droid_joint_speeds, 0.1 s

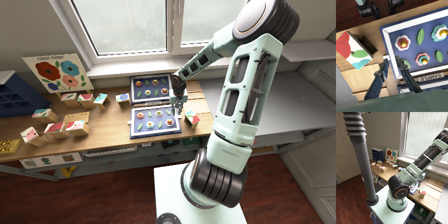R joints 31 43 39 118 -47 36 -140, 457 4 82, 1 0 -100, 0 100 0, 25. Torso joints 374. Base. Head -8 54. Camera -7 125 740, 58 -8 -81, -14 -99 0

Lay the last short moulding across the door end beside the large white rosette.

[0.67, -0.50, 0.46, 0.22, 0.43, 0.26, -0.55, 0.73, -0.001, 0.000, 0.000, 0.00, 0.00, 0.00]
